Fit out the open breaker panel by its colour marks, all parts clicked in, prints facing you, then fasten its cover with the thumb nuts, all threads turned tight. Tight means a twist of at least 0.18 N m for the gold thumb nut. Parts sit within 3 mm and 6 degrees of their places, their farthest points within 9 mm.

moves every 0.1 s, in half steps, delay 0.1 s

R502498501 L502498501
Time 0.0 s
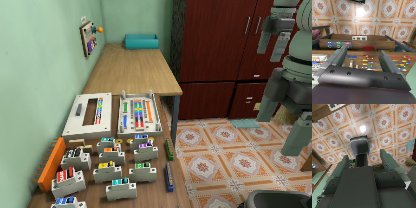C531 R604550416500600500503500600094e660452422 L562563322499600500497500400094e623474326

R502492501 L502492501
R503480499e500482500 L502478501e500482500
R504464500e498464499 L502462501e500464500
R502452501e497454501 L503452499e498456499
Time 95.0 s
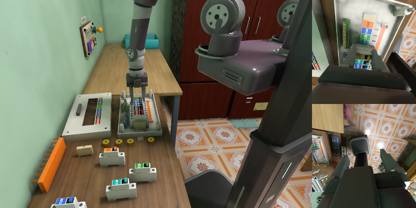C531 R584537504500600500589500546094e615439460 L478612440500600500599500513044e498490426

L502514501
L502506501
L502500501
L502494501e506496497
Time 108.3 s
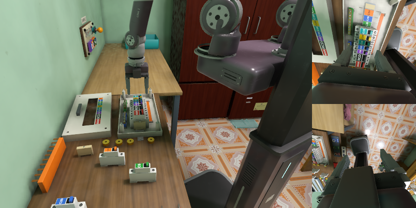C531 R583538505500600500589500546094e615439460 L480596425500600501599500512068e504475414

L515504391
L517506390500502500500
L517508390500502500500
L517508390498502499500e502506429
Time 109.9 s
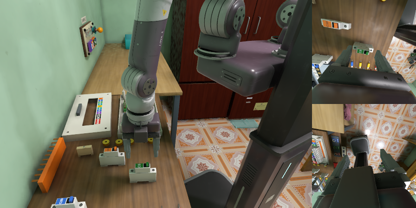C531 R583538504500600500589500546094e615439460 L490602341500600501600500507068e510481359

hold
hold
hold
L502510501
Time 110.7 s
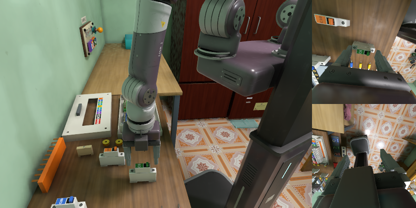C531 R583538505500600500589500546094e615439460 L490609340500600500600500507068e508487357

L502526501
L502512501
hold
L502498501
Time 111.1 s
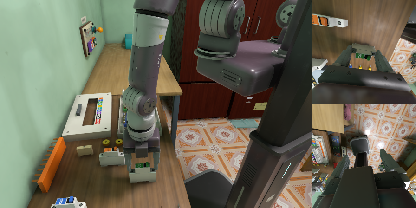C531 R583538505500600500589500546094e615439460 L490613340500600500600500507068e507490356

L502498501500502500460
L502498501500502500460
L502498501500500500460
L502498501500500500460
L502498501500500500490
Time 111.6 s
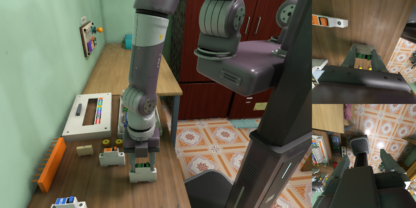C531 R583538505500600500589500546094e615439460 L490613340500600500600500506044e507490356

L502498501500500500490
L502498501500500500490
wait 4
L500480504
L500458512
L499442534
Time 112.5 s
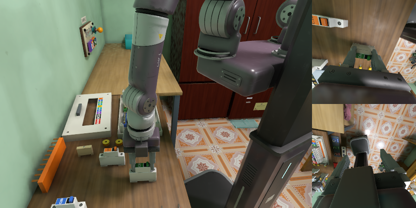C531 R583537504500600500589500546094e615439460 L490609341500600500600500506044e507486358

L496436560500498500500
L492444581
L490460593
L490472601501498498500e498472568
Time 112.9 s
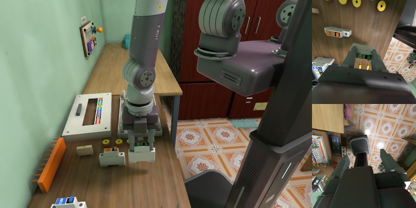C531 R583538505500600500589500546094e615439460 L489599354500600499600500507044e508475370

L489478602e499478569
L489480602502498501500
L490480605
L491482603
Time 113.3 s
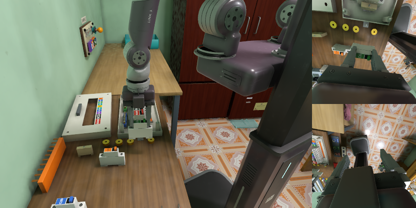C531 R583538505500600500589500546094e615439460 L486594376500600499600500508044e508471385

L488482604503498499500
L488482604
L488480604502498501500
L489480602502498501500
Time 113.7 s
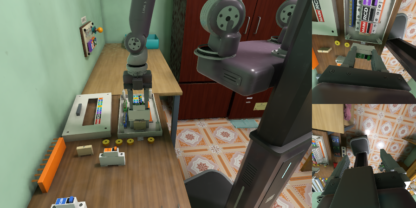C531 R583538505500600500589500546094e615439460 L483590398500600499600500509044e508468399

L489480602
L489482602503498499500
L488482604
L488482604502498501500
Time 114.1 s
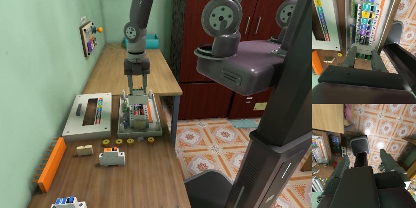C531 R583538505500600500589500546094e615439460 L481587420500600499599500511044e509467411

L488482604
L489486602503498499500
L489496600503498499500
L491522580
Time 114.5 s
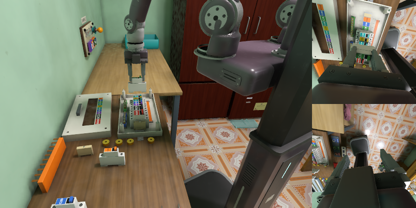C531 R583538505500600500589500546094e615439460 L478584444501600499599500512044e509469422

L495550557502498501500
Re500498500 L498574531e478566534
L500584512
L502570501
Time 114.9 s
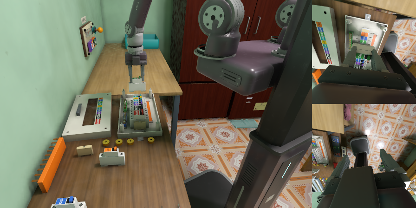C531 R583538505500600500589500546094e615439460 L477595452501600499599499513044e504481430

L501550498
L501524498
hold
hold
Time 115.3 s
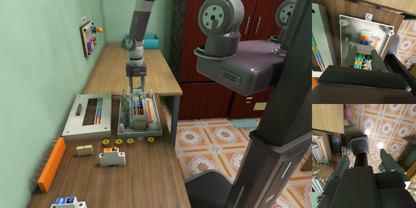C531 R583538505500600500589500546094e615439460 L476605453500600500599500513044e502487431

hold
hold
L501498498
L502498497
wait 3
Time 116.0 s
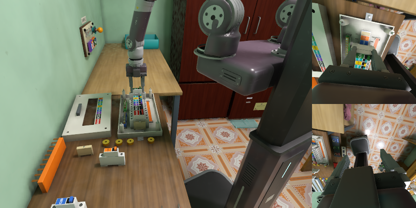C531 R583538505500600500589500546094e615439460 L476605452500600500599500513044e502487431

L503508490
L504518481500502500500
L503522483
L502524492
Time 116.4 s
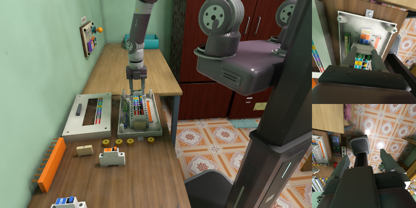C531 R583538505500600500589500546094e615439460 L477608450500600500599500512044e501489430

L502524497
L501520498
L501516498
L500522500
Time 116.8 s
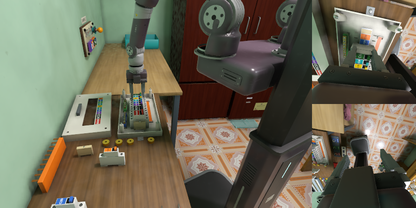C531 R584538505500600500589500546094e615439460 L477611449500600500599500512044e500492431

L500524500
L500522500
L500516500
L500508500
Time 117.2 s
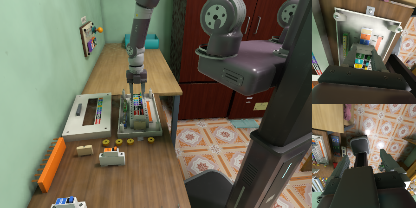C531 R584538505500600500589500546094e615439460 L477612449500600500599500512044e500492431

L500502500
L500496500
L500494500
hold
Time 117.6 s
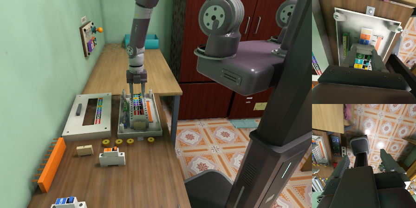C531 R583538505500600500589500546094e615439460 L477612449500600500599500512044e500491431

hold
L500494500500500500514
hold
L503496499
hold
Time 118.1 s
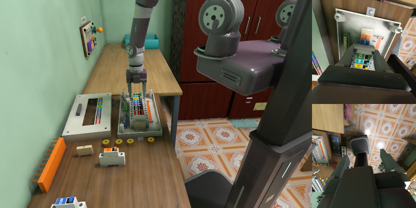C531 R583538505500600500589500546094e615439460 L477611449500600500599500512058e500491431

L503486499
L501466498
L500444488
L495428472
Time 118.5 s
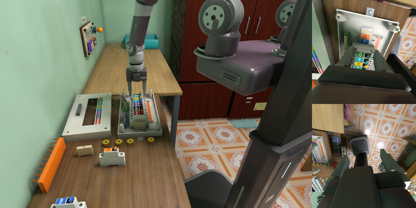C531 R583538505500600500589500546094e615439460 L477606449500600500599500512058e502486429

L490436446500500500510
L482462418
L477486399
L475498391
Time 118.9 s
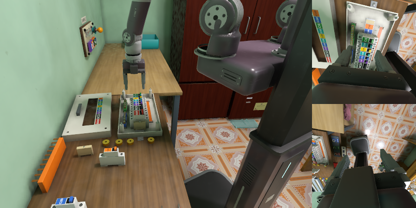C531 R583538505500600499589500546094e615439460 L474596436500600501599500512068e502477418

L476504389498500499500
L477504388
L479504389
L478504390
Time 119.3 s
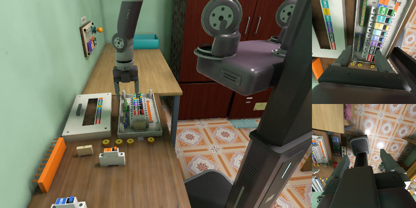C531 R583538505500600499589500546094e615439460 L468597413501600501599499512068e497477404

L476506389
L474506388
L476504389498502499500
Re500498500 L477504388e495520433
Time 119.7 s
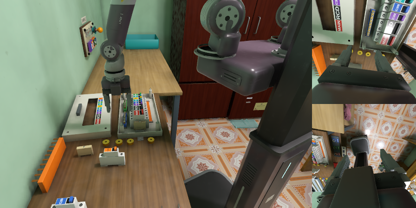C531 R583538505500600500589500546094e615439460 L463598390501600501599499512068e494479389

L474504388
L476504389
L476504389499500502500
L476506389
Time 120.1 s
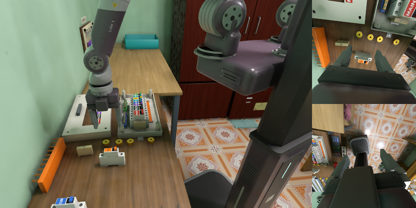C531 R583538505500600500589500546094e615439460 L457599366501600501599499511068e493484375

L477506388
L475506387
L474504388497502501500
L476504389
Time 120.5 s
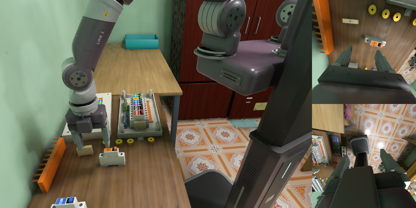C531 R583538505500600500589500546094e615439460 L452600343501600501599499511068e491491362

L477504392
L478506395
L480504407
L486504432
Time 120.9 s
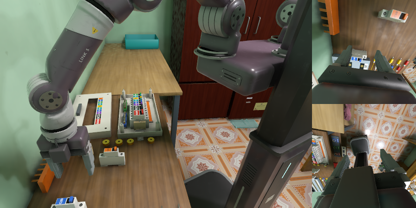C531 R583538505500600500589500546094e615439460 L447601320501600501599499511068e490502351

L492502458
L497500482
hold
L502498501
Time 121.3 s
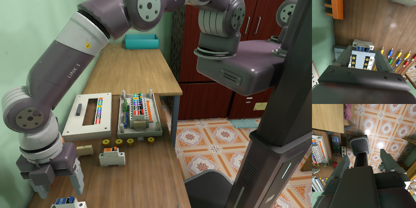C531 R583538505500600500589500546094e615439460 L445602313501600500599499511068e490506348

hold
L502504501
L502516501
L502530501
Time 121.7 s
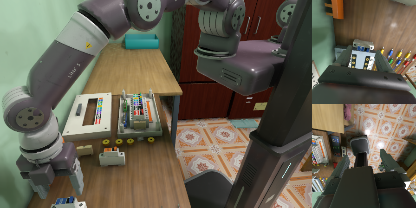C531 R583538505500600500589500546094e615439460 L445603313501600500599499511068e489507348

L502538501
L503538502
L502530501
L502520501
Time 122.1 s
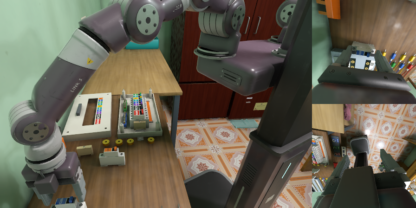C531 R583538505500600500589500546094e615439460 L445611313501600500599499511068e489514348

hold
hold
hold
L502498501500502500460
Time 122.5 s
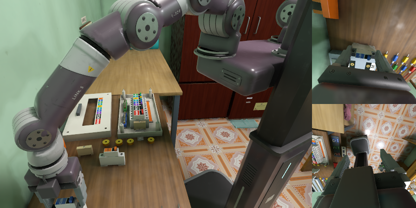C531 R583538505500600500589500546094e615439460 L445613313501600500599499511068e489515348

L502498501500502500460
L502498501500500500460
L502498501499500502490
L502498501499500502490
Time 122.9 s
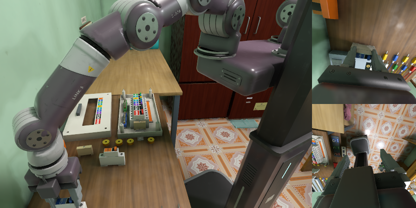C531 R583538505500600500589500546094e615439460 L445613313501600500599499510044e489515348

L502498501500500500490
hold
hold
hold
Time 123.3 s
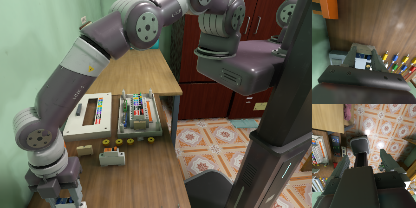C531 R583538505500600500589500546094e615439460 L445613313501600500600499510044e489515348

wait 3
L501476503
L503452506
L506428522
L510418538
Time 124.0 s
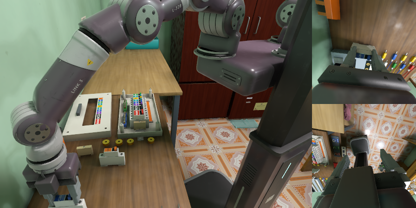C531 R583538504500600500589500546094e615439460 L445607314500600500600500510044e490506349

L515422562
L521438584
L524458599
L525474605
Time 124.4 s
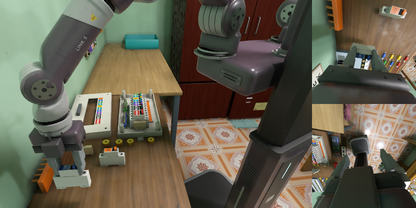C531 R583538505500600500589500546094e615439460 L448592328500600499600500510044e492488359

L525484605503498499500
L524488606
L526490607
L527490606
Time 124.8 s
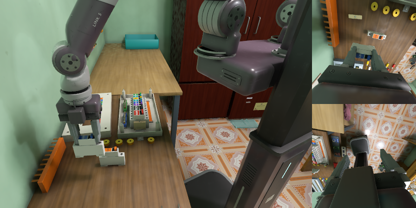C531 R583538505500600500589500546094e615439460 L454589353500600500599500511044e495479371

L527490606501500498500
L524490606
L526490607
L525488605
